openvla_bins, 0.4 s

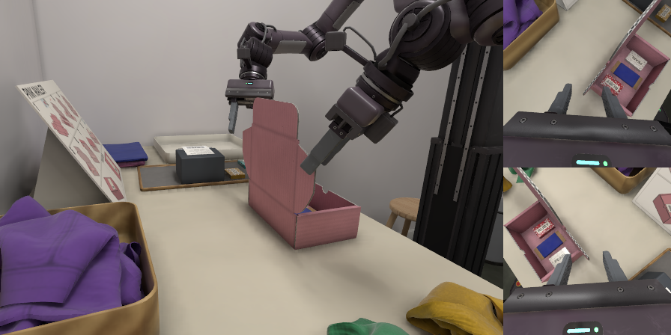R -16 -92 752, -14 93 -33, -98 -7 20, 52. L 100 -11 483, -51 68 52, 54 -23 81, 50. Base. Camera 290, 4 -96 -27

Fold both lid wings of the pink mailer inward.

126 142 123 128 128 128 120 121 137 135 128 128 128 116 128 128 128
